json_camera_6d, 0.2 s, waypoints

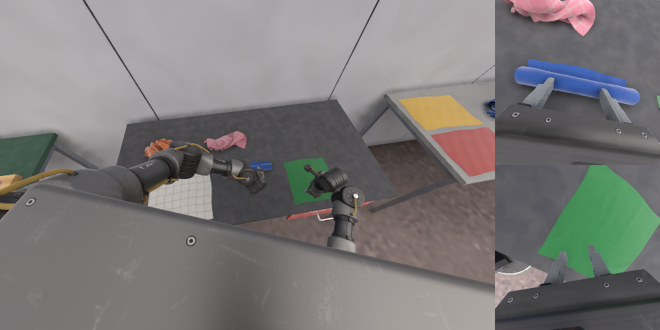R 302 107 804, -5 26 96, 58 -78 24, 40. L 11 27 890, -11 -25 96, 99 -12 8, 85. Base. Head 12 60. Camera 1623, 0 -50 -87
{"right": {"position": [0.302, 0.107, 0.804], "rotation": [-0.815, -0.568, 0.114, 0.577, -0.782, 0.237], "gripper": 0.040}, "left": {"position": [0.011, 0.027, 0.890], "rotation": [-0.099, -0.959, -0.264, 0.989, -0.124, 0.078], "gripper": 0.085}, "base": [0.000, 0.000, 0.000], "head": [0.210, 1.048]}

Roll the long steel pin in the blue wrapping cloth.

{"right": {"position": [0.301, 0.107, 0.804], "rotation": [-0.824, -0.555, 0.114, 0.565, -0.788, 0.245], "gripper": 0.040}, "left": {"position": [0.008, 0.013, 0.895], "rotation": [-0.103, -0.963, -0.251, 0.989, -0.126, 0.077], "gripper": 0.085}, "base": [0.000, 0.000, 0.000], "head": [0.210, 1.048]}
